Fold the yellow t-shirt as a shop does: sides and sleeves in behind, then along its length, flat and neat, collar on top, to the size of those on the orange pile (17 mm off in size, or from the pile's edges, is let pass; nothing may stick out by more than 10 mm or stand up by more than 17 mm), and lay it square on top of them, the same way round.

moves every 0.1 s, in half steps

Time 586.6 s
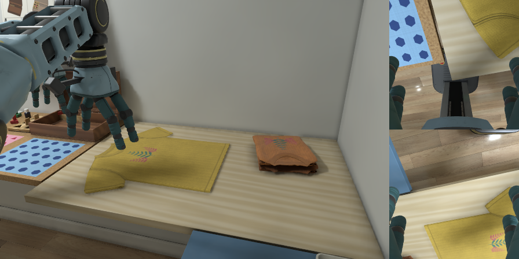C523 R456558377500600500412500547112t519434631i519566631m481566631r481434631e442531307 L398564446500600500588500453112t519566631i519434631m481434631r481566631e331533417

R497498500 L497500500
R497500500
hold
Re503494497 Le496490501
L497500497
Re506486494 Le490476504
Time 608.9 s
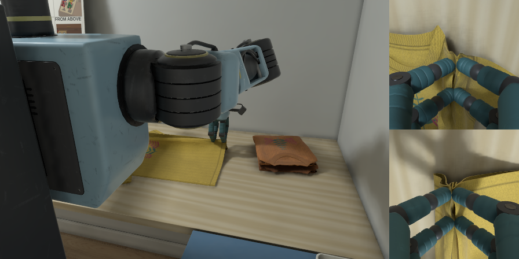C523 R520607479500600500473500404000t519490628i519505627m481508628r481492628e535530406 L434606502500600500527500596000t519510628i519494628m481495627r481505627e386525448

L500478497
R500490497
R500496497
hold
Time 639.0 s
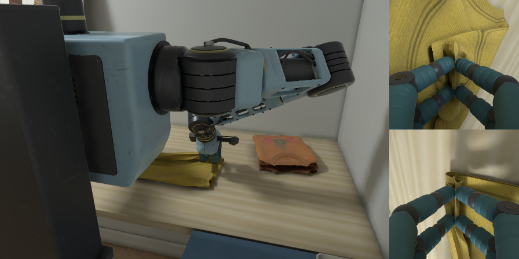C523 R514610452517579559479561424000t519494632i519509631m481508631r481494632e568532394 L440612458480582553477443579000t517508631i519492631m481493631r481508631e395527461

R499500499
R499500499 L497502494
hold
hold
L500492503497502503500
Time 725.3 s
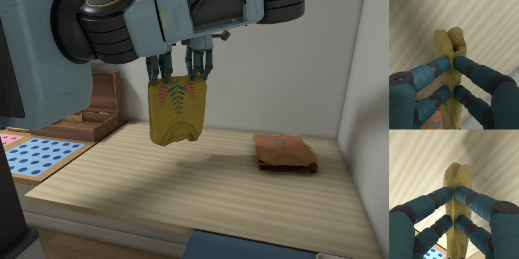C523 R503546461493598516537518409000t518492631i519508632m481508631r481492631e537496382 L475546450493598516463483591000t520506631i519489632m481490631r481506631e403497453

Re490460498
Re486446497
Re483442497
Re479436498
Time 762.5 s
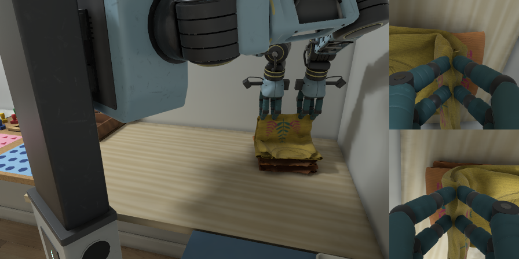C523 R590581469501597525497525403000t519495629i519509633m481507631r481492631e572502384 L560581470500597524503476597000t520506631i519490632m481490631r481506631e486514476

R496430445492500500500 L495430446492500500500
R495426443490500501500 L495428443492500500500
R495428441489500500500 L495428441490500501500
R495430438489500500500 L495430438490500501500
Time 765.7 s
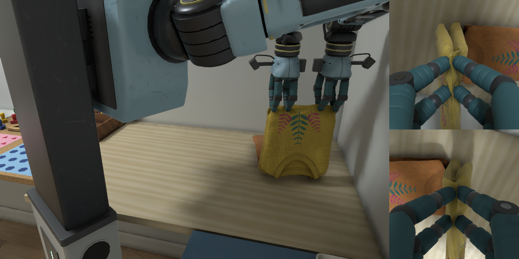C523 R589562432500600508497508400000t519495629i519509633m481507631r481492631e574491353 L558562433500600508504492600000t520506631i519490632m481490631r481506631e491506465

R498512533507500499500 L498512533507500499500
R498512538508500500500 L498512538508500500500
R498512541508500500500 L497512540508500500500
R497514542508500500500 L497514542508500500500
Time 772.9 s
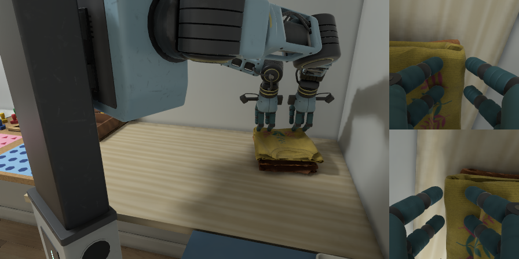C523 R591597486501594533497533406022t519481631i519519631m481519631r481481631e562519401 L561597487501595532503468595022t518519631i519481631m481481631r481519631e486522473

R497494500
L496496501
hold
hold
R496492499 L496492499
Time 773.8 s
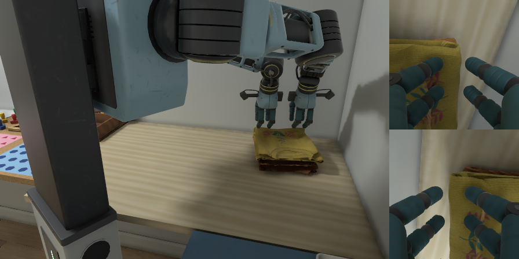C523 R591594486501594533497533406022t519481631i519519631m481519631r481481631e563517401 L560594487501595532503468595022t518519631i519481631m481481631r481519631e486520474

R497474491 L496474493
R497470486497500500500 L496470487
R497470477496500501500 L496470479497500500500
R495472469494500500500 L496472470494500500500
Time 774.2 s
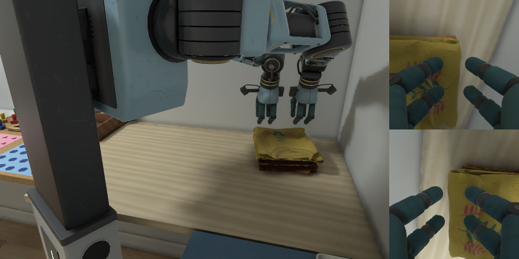C523 R591589484501595531497531405022t519481631i519519631m481519631r481481631e565513398 L560589485501595532503468595022t518519631i519481631m481481631r481519631e486518476

R495476463493500501500 L496478465492500500500
R496482462493500501500 L495482463
R498488463493500501500 L496488465494500500500
R496490465494500500500 L495492466494500500500
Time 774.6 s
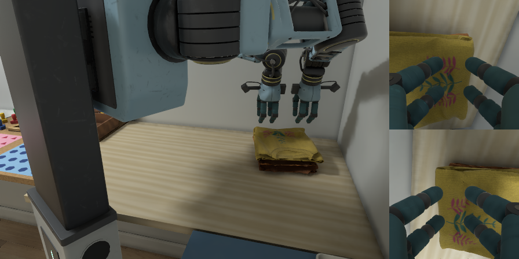C523 R591586477501596528497528404022t519481631i519519631m481519631r481481631e569509393 L560587479501596528503472596022t518519631i519481631m481481631r481519631e486516476

R496494467494500500500 L495494469494500500500
R495494472 L495494472494500500500
R495496474496500501500 L496496473
R496496479 L496498479497500500500
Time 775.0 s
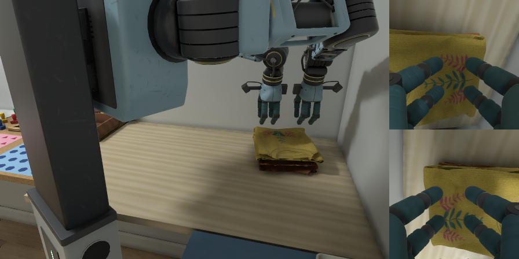C523 R591586473501597526497526403022t519481631i519519631m481519631r481481631e571507389 L560586474501597526503474597022t518519631i519481631m481481631r481519631e486515476

R497498480497500500500 L496498482497500500500
hold
L497498494
hold
hold
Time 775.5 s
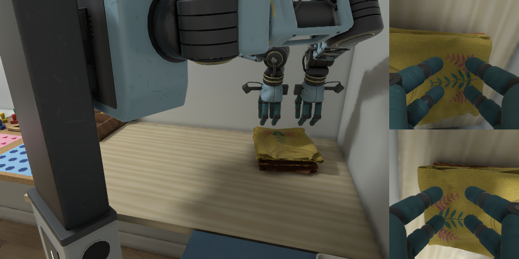C523 R591586471501597525497525403022t519481631i519519631m481519631r481481631e571506387 L560586472501597524503476597022t518519631i519481631m481481631r481519631e486516475

hold
L487500496500500497500t500504500i500496500m500496500r500504500
L480500491499502496500
L473502487497502494500
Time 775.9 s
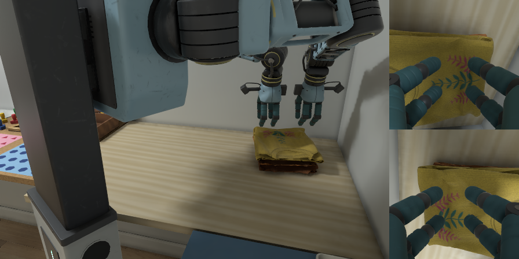C523 R591586471501597525497525403022t519481631i519519631m481519631r481481631e571506387 L558586471502597524503476597029t518522631i519478631m481478631r481522631e485515477

L469502486496502493500
L465504481496502490500
L462506478494502489500
L459508476494502489500
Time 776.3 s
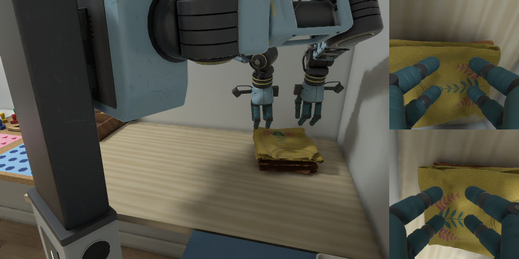C523 R591586471501597525497525403022t519481631i519519631m481519631r481481631e571506387 L554587468508597522503477597030t518523631i519477631m481477631r481523631e481514484

L458512474494502489500
L456516473494504486500
L456518473493504484500
L456520473493504482500
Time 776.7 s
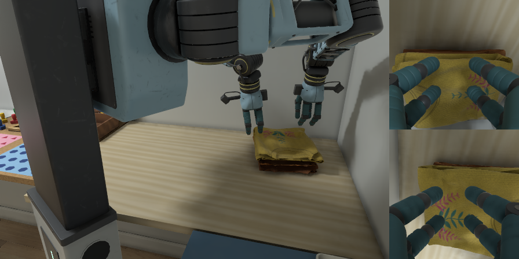C523 R591586471501597525497525403022t519481631i519519631m481519631r481481631e571506387 L547590464516597519503480598030t518523631i519477631m481477631r481523631e475515491

L456524473492504480500
L459528473493504479500
L461532474493504479500
L465536476492504477500
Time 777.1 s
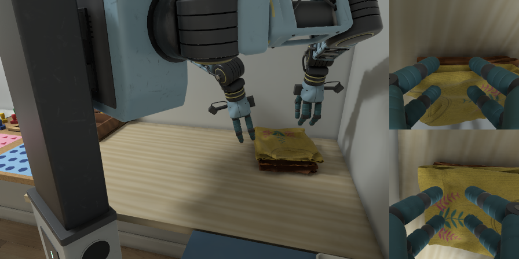C523 R590586471501597525497525403022t519481631i519519631m481519631r481481631e571506387 L541594459529595514504484599030t518523631i519477631m481477631r481523631e469517497

L468538478490504479500
L475538480492504480500
L480538483493502482500
L486536486495502483500
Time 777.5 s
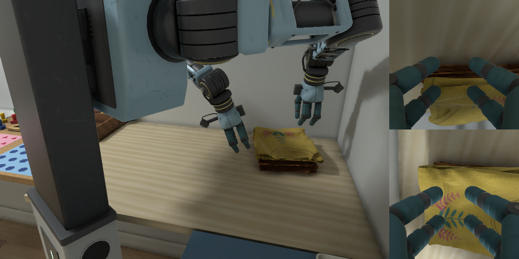C523 R590586471501597525497525403022t519481631i519519631m481519631r481481631e571506387 L536601456540591509504488599030t518523631i519477631m481477631r481523631e463522500

L492532489494502486500
L494530491496502487500
L499528493496502490500
L499526496497500491500e494520497
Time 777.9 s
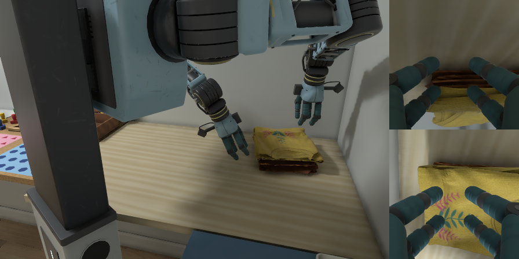C523 R590586471501597525497525403022t519481631i519519631m481519631r481481631e571506387 L536607454548588506504491600030t518523631i519477631m481477631r481523631e460528500

L499524496499500493500e497514497
L500516497499500496500
hold
L499502499499500499500
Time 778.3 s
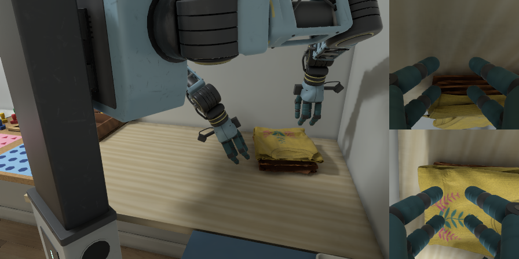C523 R590586471501597525497525403022t519481631i519519631m481519631r481481631e571506387 L536610453550587505504492600030t518523631i519477631m481477631r481523631e460529500

hold
hold
L501500499
L507502499
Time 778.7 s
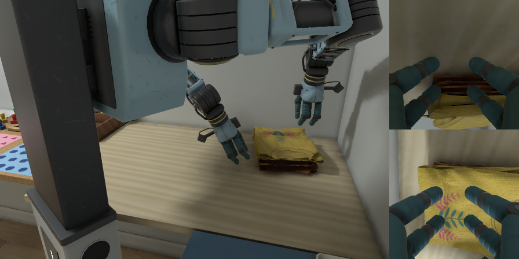C523 R590586471501597525497525403022t519481631i519519631m481519631r481481631e571506387 L536610453550586505504492600030t518523631i519477631m481477631r481523631e460530500

L513504499
L514502500
L514502497
L516500499
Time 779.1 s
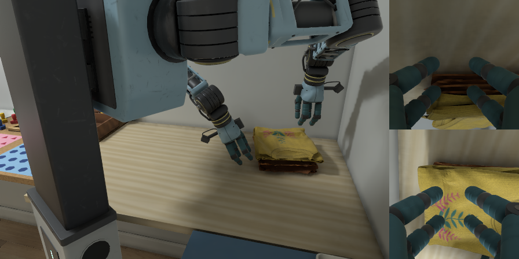C523 R590586471501597525497525403022t519481631i519519631m481519631r481481631e571506387 L539611453550586505504492600030t518523631i519477631m481477631r481523631e461530499

L516498499
L516496499
L516496499
L513496499
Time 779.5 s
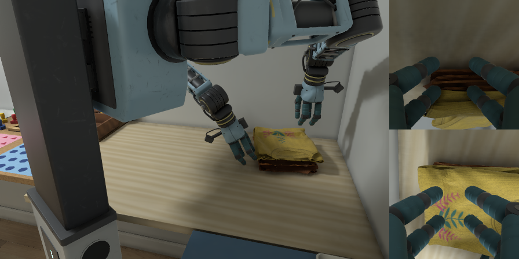C523 R590586471501597525497525403022t519481631i519519631m481519631r481481631e571506387 L542610453550586505504492600030t518523631i519477631m481477631r481523631e463530497

L514496500
L513496499
L513496499
L510498499
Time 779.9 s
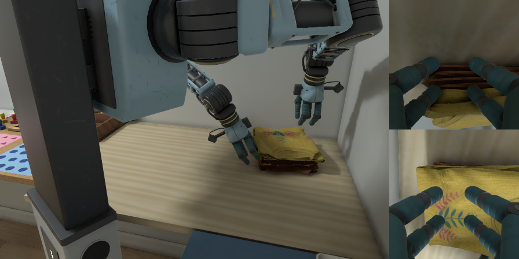C523 R590586471501597525497525403022t519481631i519519631m481519631r481481631e571506387 L545610453550586505504492600030t518523631i519477631m481477631r481523631e465530496

L506498500
hold
hold
hold
hold
hold
L500500500
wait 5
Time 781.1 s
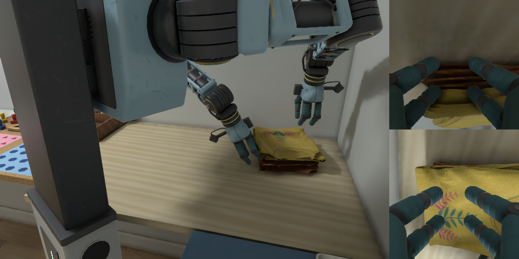C523 R590586471501597525497525403022t519481631i519519631m481519631r481481631e571506387 L546610453550586505504492600030t518523631i519477631m481477631r481523631e465530496

R496498496499506499500t500488500i500512500m500512500r500488500 Lm500501500
R496498493497510500500t500476500i500524500m500524500r500476500
R494498491497516500500t500467500i500534500m500534500r500466500
R496498490499518501500t500467500i500536500m500535500r500464500e499490501
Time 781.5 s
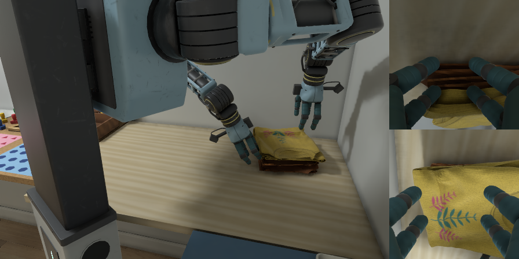C523 R590586470502597523490524403077t519452632i519545632m481545632r481455632e571506387 L546610453550586505504492600030t518523631i519477631m481477631r481523631e465530496

R496498490499520501500t500479500i500527499m500527499r500473499 Lr500501500
R494498489499522501500t500487499
R494498489499524501500
R494500486497526500500
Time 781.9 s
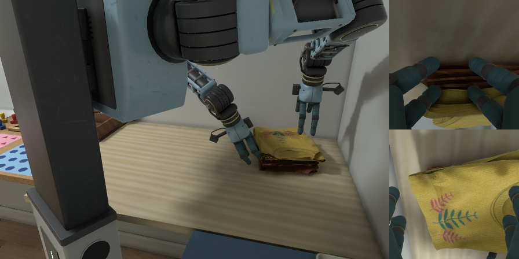C523 R590586468504597522477523405112t519434631i519566631m481566631r481434631e571503386 L546610453550586505504492600030t518523631i519477631m481477631r481523631e465530496

R494498486497528500500
R494498486496530501500
R493500484497534503500
R493500484497536503500
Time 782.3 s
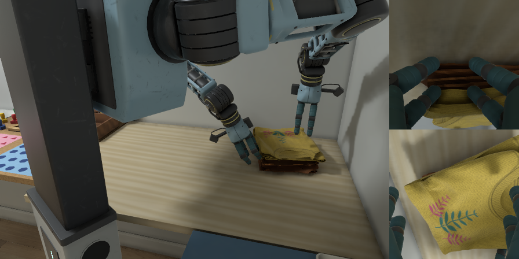C523 R589586466507598520462521410112t519434631i519566631m481566631r481434631e572501386 L546610453550586505504492600030t518523631i519477631m481477631r481523631e465530496

R493500482496540501500
R495500480496542501500
R493500482496544501500e500500500
R495500480494544503500e500502497
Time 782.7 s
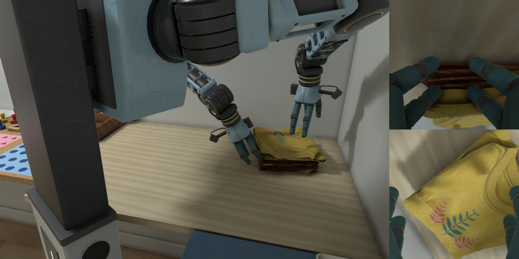C523 R589586463511598516441519422112t519434631i519566631m481566631r481434631e571499385 L546610453550586505504492600030t518523631i519477631m481477631r481523631e465530496

R495500480494546503500e500504500
R495500480494546506500e499502504
R495502480494546511500
R496502479496544518500
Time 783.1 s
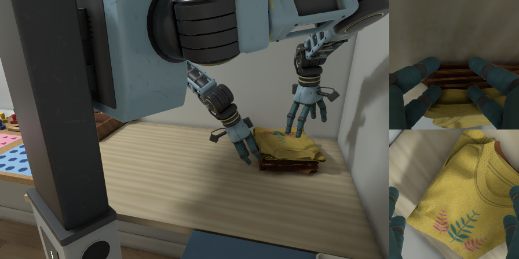C523 R588587459510599509419513443112t519434631i519566631m481566631r481434631e572500385 L546610453550586505504492600030t518523631i519477631m481477631r481523631e465530496

R497504477496542524500 Lm500500501
R497506477497540525500
R499508479497538525500 Lm500499500
R497508480496536524500 Lm500499500
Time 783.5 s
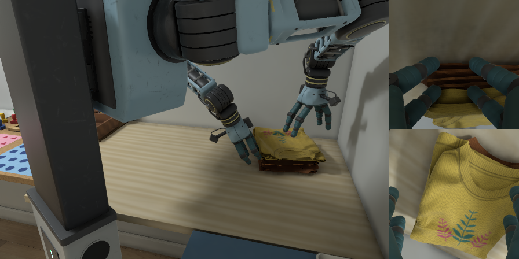C523 R588588455496600506407499464112t519434631i519566631m481566631r481434631e573502383 L546610453550586505504492600030t518523631i519477631m481477631r481523631e465530496

R499510482496534524500
R499512482496534521500
R499514484497532520500
R499514487497530517500 Lm500500499
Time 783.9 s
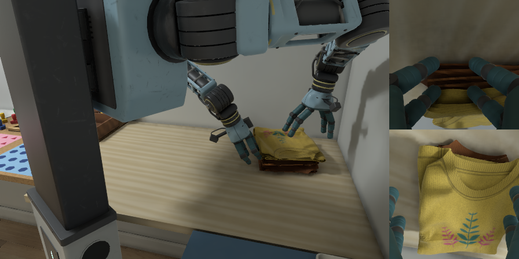C523 R587590452485599506402486484112t519434631i519566631m481566631r481434631e573506382 L546610453550586505504492600030t518523631i519477631m481477631r481523631e465530496

R500514489497526517500
R500514489498524516500
R500514492498520513500
R500514494497518511500
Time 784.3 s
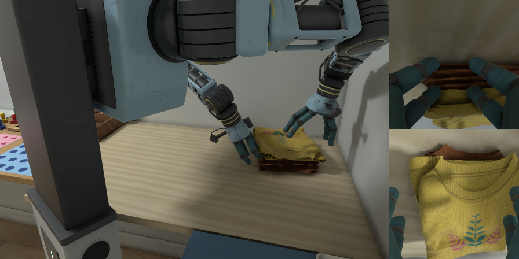C523 R588593451477597507403477498112t519434631i519566631m481566631r481434631e574509381 L546610453550586505504492600030t518523631i519477631m481477630r481523631e465530496

R500522494499512507500 Lm500500501r500499500
R500530494
R500542494
R500544497
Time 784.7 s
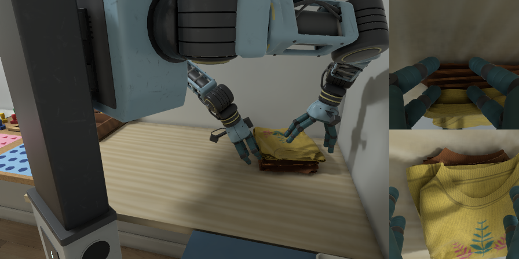C523 R588599450474596508403474502112t519434631i519566631m481566631r481434631e573512382 L546610453550586505504492600030t518523631i519477631m481477631r481523631e465530496

R499534499
Lr500501500
hold
hold
R496502496
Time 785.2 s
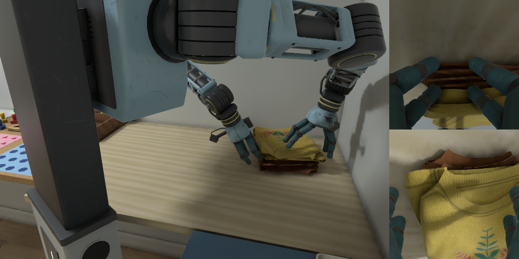C523 R588602450475596508403474501112t519434631i519566631m481566631r481434631e573515383 L546610453550586505504492600030t518523631i519477631m481477631r481523631e465530496

R494504494 Lm500500499
R490506493
R489506494
R484502496
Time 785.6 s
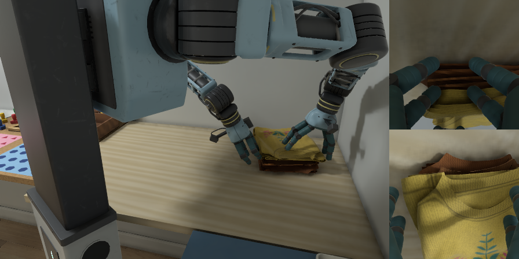C523 R587603449475596508403474502112t519434631i519566631m481566631r481434631e573515382 L546610453550586505504492600030t518523631i519477631m481477631r481523631e465530496

R484500498
R483498500 Lm500500501
R483498500
R483496500
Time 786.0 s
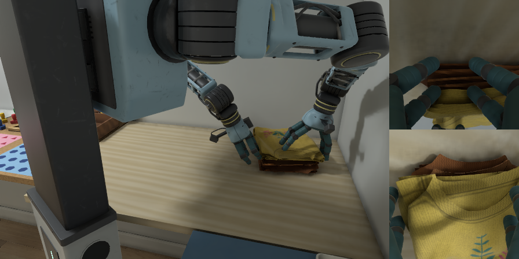C523 R585603449475596508403475501112t519434631i519566631m481566631r481434631e573515381 L546610453550586505504492600030t518523631i519477631m481477631r481523631e465530496

R483496500
R483496500
R484496498
R486496500
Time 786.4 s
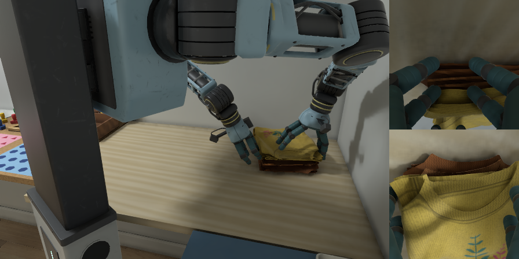C523 R582603449475596508403475502112t519434631i519566631m481566631r481434631e574514381 L546610453550586505504492600030t518523631i519477631m481477631r481523631e465530496

R489496500
R492498500
Lm500500499
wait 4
Lm500500501
hold
hold
L494498500
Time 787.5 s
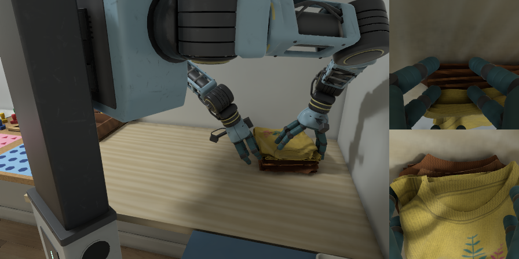C523 R581603449475596508403475502112t519434631i519566631m481566631r481434631e574513381 L546610453550586505504492600030t518523631i519477631m481477631r481523631e465530496

L492498500
L489498500
L486498500
L484498498
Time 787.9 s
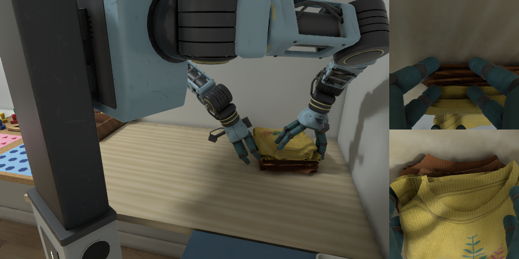C523 R581603449475596508403474502112t519434631i519566631m481566631r481434631e574513381 L544610453550586505504492600030t518523631i519477631m481477631r481523631e464530496

L483498500e497492506
L483498500e497492506
L482498498
L480500500
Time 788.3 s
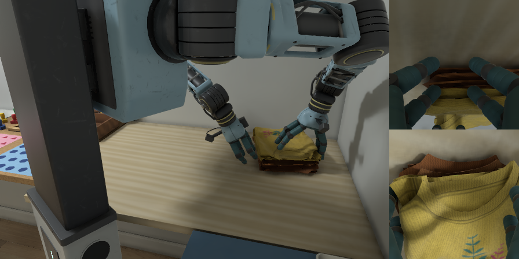C523 R581603449475596508403474502112t519434631i519566631m481566631r481434631e574513381 L542609453550586505504492600030t518523631i519477631m481477631r481523631e463529498

L480498500
L479498501
L483498500
hold
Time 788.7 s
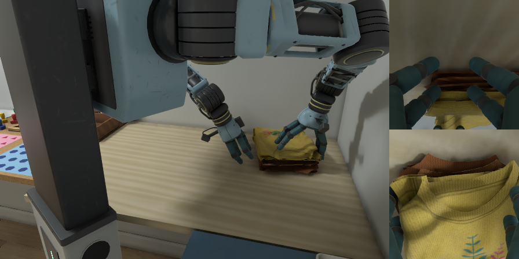C523 R581603449475596508403474502112t519434631i519566631m481566631r481434631e574513381 L539609453550586505504492600030t518523631i519477631m481477631r481523631e461529499

hold
L497498500
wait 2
R499498499
R501498499
R504496499
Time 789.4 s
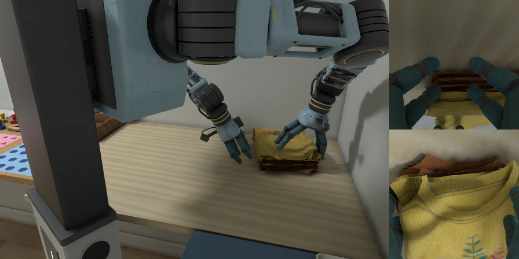C523 R582603449475596508403475502112t519434631i519566631m481566631r481434631e574513381 L538609453550586505504492600030t518523631i519477631m481477631r481523631e461529499

R507496499
R510496499
R510496499
R510494499
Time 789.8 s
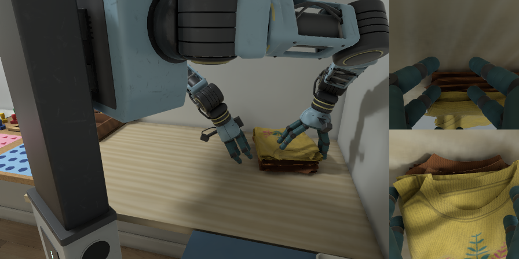C523 R584602449475596508403474502112t519434631i519566631m481566631r481434631e574514381 L538609453550586505504492600030t518523631i519477631m481477631r481523631e461529499

R513494499
R513494499
R513496499
R510496499
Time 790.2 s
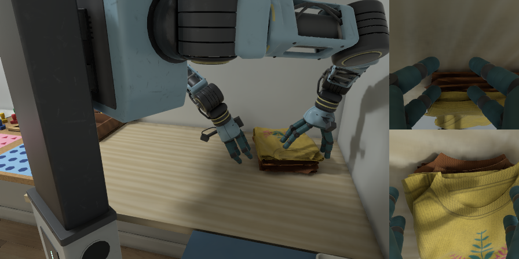C523 R586602449475596508403474502112t519434631i519566631m481566631r481434631e573514381 L538609453550586505504492600030t518523631i519477631m481477631r481523631e461529499

R507496499
hold
hold
hold
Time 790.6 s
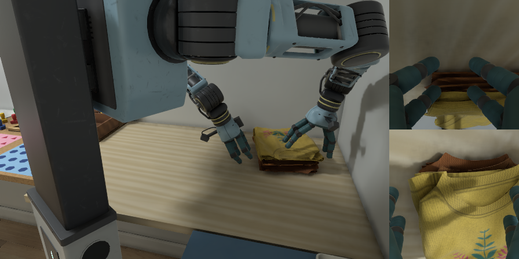C523 R587601449475596508403474502112t519434631i519566631m481566631r481434631e573514381 L538609453550586505504492600030t518523631i519477631m481477631r481523631e461529499

R497490500
R497482500
R496474499
R496470499
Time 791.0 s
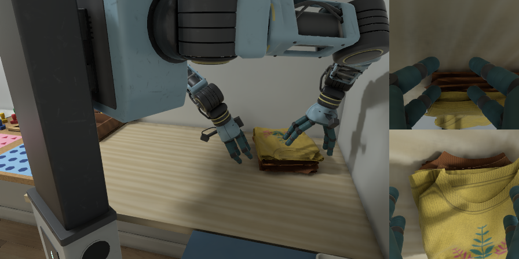C523 R587599449475596508403475502112t519434631i519566631m481566631r481434631e574513381 L538609453550586505504492600030t518523631i519477631m481477631r481523631e461529499

R496468499
R496470499t500501501i500498501m500498501r500502501
R493478499500500497500t500501500i500499500m500499500r500501500
R490486498501502493500t500502500i500498500m500498500r500502500e503480497
